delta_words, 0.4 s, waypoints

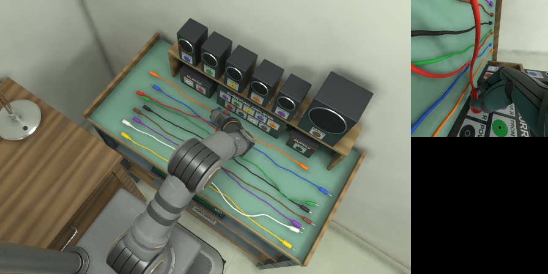R 69 1033 510, 32 73 60, -85 -5 52, 3, tips 11 29 104, 13 50 106, 6 38 53. Base. Camera 1062, 0 92 38, 100 0 0

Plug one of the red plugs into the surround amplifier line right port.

R right 2 away 2 close 3t501506499i501493498m500500500 B500500500
